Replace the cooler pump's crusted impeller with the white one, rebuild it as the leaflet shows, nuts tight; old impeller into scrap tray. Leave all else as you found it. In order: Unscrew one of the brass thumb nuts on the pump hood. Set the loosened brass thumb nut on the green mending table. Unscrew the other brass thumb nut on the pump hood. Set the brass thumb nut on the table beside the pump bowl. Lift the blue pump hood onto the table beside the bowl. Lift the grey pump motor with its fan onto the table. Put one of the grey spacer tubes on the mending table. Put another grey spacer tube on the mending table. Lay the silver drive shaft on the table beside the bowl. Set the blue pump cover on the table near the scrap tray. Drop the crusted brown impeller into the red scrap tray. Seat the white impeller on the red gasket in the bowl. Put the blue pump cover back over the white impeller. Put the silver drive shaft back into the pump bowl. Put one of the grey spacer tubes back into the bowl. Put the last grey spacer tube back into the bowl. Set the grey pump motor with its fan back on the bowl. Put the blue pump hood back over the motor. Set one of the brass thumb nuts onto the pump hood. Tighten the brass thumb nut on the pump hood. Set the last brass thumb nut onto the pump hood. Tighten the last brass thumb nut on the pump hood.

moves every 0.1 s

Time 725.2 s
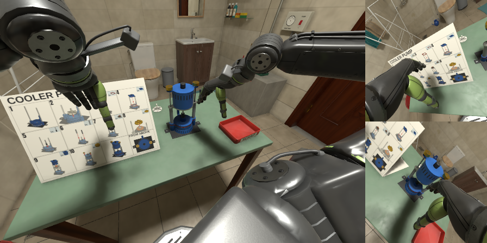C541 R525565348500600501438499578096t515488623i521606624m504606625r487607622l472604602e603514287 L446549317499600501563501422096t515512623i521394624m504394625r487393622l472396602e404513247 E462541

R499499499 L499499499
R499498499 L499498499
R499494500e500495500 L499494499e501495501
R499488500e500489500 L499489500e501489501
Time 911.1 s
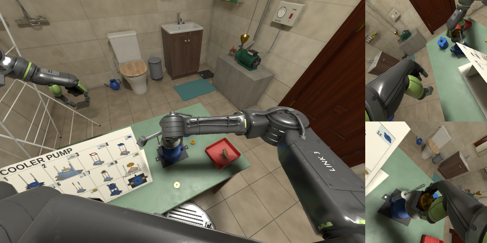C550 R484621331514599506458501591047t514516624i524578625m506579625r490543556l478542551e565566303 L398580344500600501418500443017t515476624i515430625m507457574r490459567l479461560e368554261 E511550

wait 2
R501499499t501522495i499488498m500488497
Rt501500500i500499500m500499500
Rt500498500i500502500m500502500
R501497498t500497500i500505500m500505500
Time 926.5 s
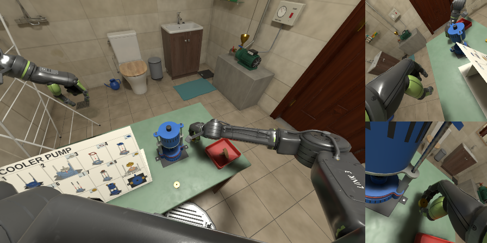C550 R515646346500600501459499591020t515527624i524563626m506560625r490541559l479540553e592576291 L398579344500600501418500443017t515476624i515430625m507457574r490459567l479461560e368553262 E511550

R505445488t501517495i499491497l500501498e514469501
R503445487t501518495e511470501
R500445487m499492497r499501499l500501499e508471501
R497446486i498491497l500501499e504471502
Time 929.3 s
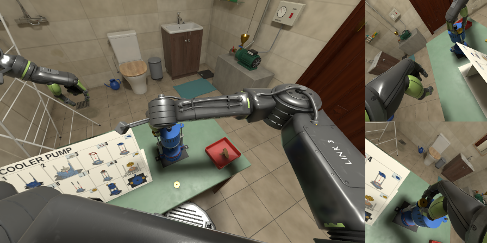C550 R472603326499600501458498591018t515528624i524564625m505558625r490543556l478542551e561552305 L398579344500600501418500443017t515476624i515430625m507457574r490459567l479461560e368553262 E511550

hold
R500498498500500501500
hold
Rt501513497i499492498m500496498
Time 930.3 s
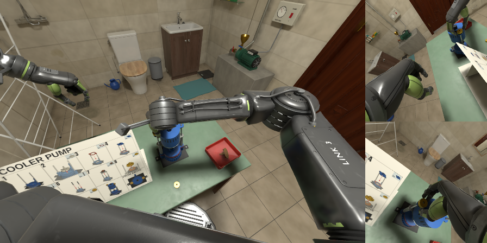C550 R472603326498600502458498591030t515522624i523569625m506566625r490542556l478542551e561552305 L398579344500600501418500443017t515476624i515430625m507457574r490459567l479461560e368553262 E511550

Rm500508500r500498507l501498506
Rt500501500m500501500l500500503
Rt500501500m500498500r500500504l500500503
R499498499r500500502l500500502
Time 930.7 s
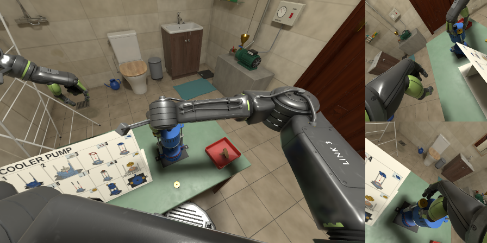C550 R472603326498600502458498591035t515522624i524571625m506573625r490541563l478540557e561552305 L398579344500600501418500443017t515476624i515430625m507457574r490459567l479461560e368553262 E511550

R487499500499500499500r500500502
R477500497499500498500r500500502
R487500485499500498500r500500502l501500501
R508499476
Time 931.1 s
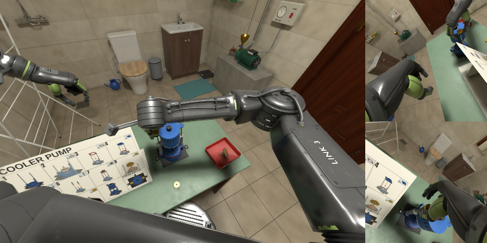C550 R466604324500600500458500591035t515522624i524571625m506572625r490541566l478540558e554552305 L398579344500600501418500443017t515476624i515430625m507457574r490459567l479461560e369553262 E511550

R532498489l501499501
R542499511e538498497
R528501526m498490498e521496498
R503501527i497491499m499493499e495498501
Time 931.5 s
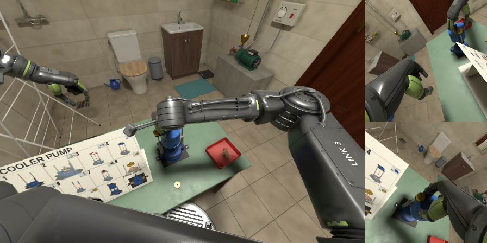C550 R477603326500600500458500591036t515522624i524574626m507573625r490540566l479539559e566552304 L399579344500600501418500443017t515476624i515430625m507457574r490459567l479461560e369553262 E511550

R473499509m500498500
R458498487i500499500
R475499472i500501500m500501500
R502499470t506507500
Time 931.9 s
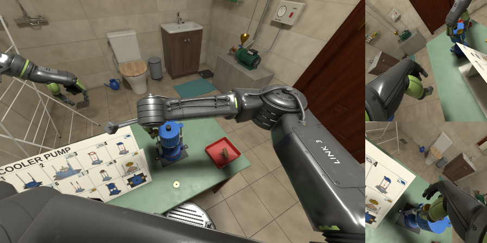C550 R466603324501600500458501591035t514520624i524571625m507571625r490540566l479539559e554551305 L398578344500600501418501443017t515476624i515430625m507457574r490459567l479461560e369553262 E511550

R531499489t502502500
R543499511
R530500527m498491498e523497498
R503500527i498491499m499493499
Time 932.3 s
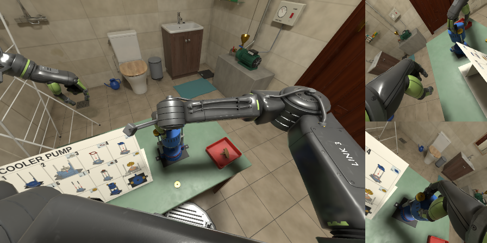C550 R478603326500600500458500591036t515522624i524574626m506572625r490540566l479539559e566551304 L399578344500600501418500443017t515476624i515430625m507457574r490459567l479461560e369553262 E511550

R472499509m500499500
R458500486i500499500
R475499471
R502498470t506507500
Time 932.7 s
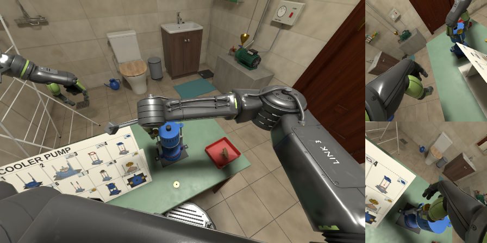C550 R466603324501600500458501591035t514520625i524571625m506571625r490540566l479539559e554552305 L398579344500600501418501443017t515476624i515430625m507457574r490459567l479461560e369553262 E511550

R531499489t501502500
R543499512e539497497
R530500527m498491498
R504500528m499493499
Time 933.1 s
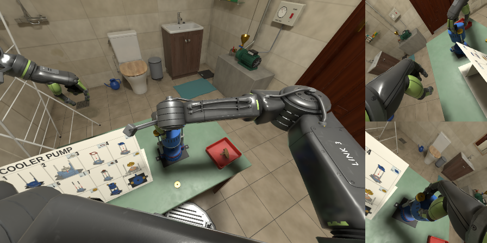C550 R477603326500600500458500591035t516523625i524574626m507572625r490540566l479539559e566552304 L399579344500600501418500443017t515476624i515430625m507457574r490459567l479461560e369553262 E511550

R472500509m500498500
R458499486m500500501
R475499471m500501500
R502498470t506507500
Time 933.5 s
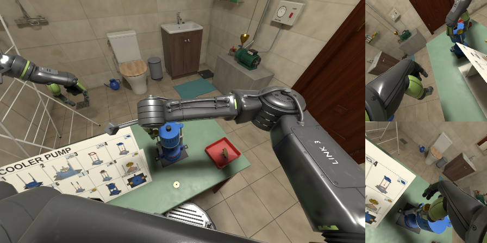C550 R466604324501600500458501591036t514520625i524571625m506571626r490540566l479539559e554552305 L398579344500600501418501443017t515476624i515430625m507457574r490459567l479461560e369553262 E511550

R531499490t501502500e527496499
R544499512
R531500527m498491498
R503501527m499493499
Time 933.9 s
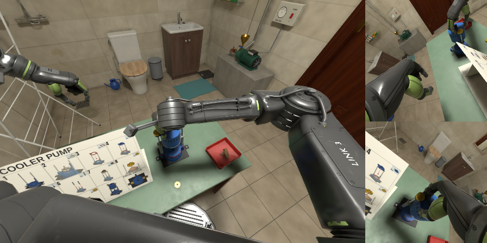C550 R478604326500600500458500591035t515523625i524574626m506572625r490540566l479539559e566552304 L399579344500600501418500443017t515476624i515430625m507457574r490459567l479461560e369553262 E511550

R471499509m500499500
R458499486
R475499471
R502498470t507507499e500497500
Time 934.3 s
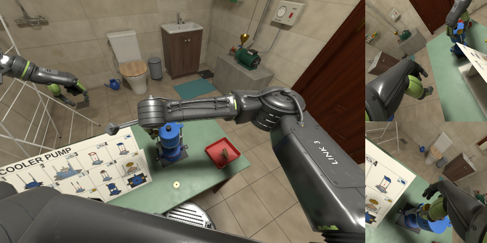C550 R466604324501600500458501591036t514520625i524571625m506571625r490540566l479539559e554553305 L398579344500600501418501443017t515476624i515430625m507457574r490459567l479461560e369553262 E511550

R531499489t502502500e527496499
R544499512
R531501528t499499500m498491498
R503501527m499493498
